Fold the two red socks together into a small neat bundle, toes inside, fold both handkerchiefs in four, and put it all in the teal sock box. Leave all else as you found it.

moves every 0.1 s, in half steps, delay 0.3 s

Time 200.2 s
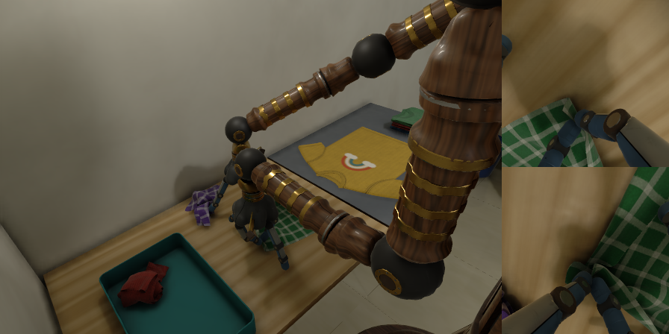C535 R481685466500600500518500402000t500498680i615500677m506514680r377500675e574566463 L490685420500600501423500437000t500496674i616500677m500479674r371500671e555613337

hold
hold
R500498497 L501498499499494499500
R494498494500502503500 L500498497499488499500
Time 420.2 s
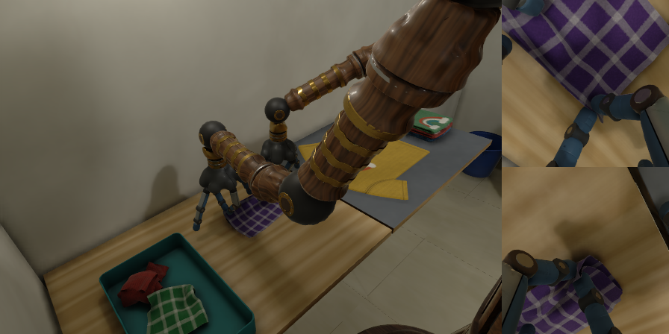C535 R511682492500600500577500436000t500474676i616500677m500493675r384500677e605563493 L463681458500600500570500429000t500523676i616500677m500506674r379500676e519601369

R504434496503500503500 L504434496504500504500
R501434499506500503500 L501436499504500504500
R501440499506500503500 L501442499504500502500
R501456499 L501456499504500502500
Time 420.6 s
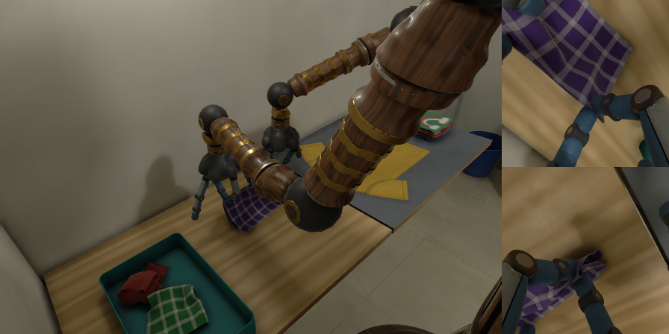C535 R513668490498600502577503436000t500474676i616500677m500493675r384500677e611557499 L464668456499600502570502429000t500523676i616500677m500506674r379500676e521603366

R503474497501500501500 L503472497
R501486499 L503486497
hold
R501498499499500499500
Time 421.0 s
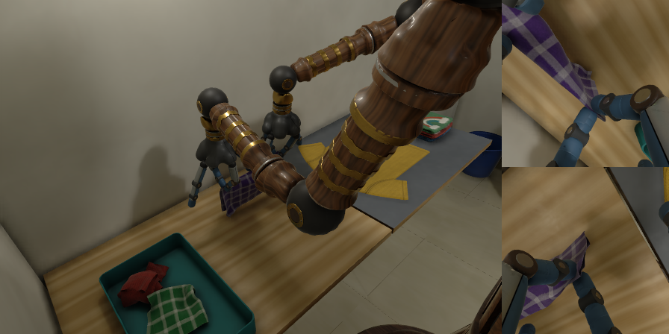C535 R513655490496600505576507436000t500474676i616500677m500493675r384500677e614552503 L464655456496600506570507429000t500523676i616500677m500506674r379500676e522604365

hold
hold
hold
hold
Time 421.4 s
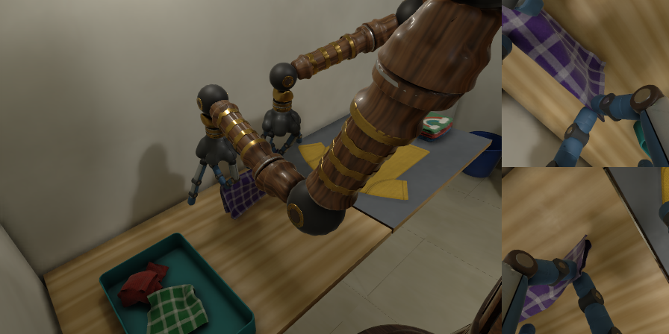C535 R513654490496600505576507436000t500474676i616500677m500493675r384500677e614552504 L464654456496600506570507429000t500523676i616500677m500506674r379500676e522604365

hold
hold
hold
hold
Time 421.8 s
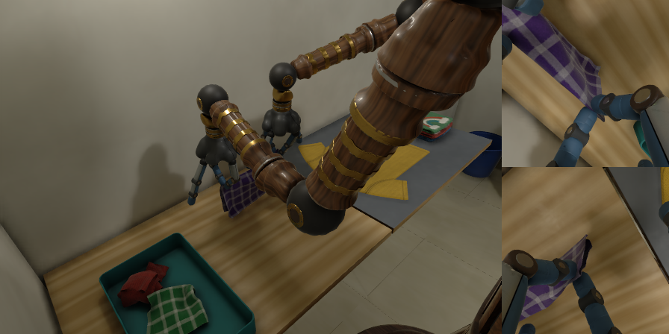C535 R513654490496600505576507436000t500474676i616500677m500493675r384500677e614552504 L464654456496600506570507429000t500523676i616500677m500506674r379500676e522604365

hold
hold
hold
hold
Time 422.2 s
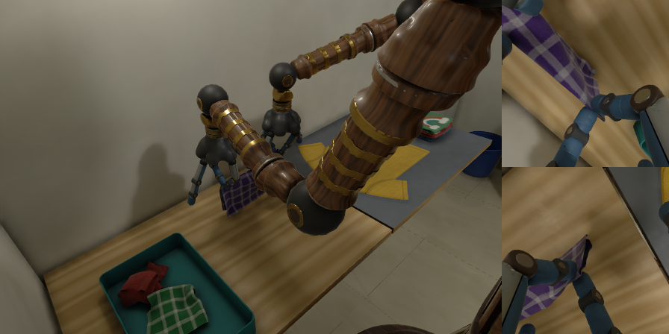C535 R513654490496600505576507436000t500474676i616500677m500493675r384500677e614552504 L464654456496600506570507429000t500523676i616500677m500506674r379500676e522604365

hold
hold
hold
hold
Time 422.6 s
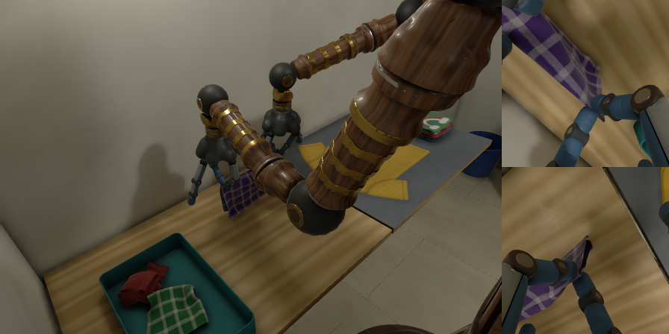C535 R513654490496600505576507436000t500474676i616500677m500493675r384500677e614552504 L464654456496600506570507429000t500523676i616500677m500506674r379500676e522604365

hold
hold
hold
hold
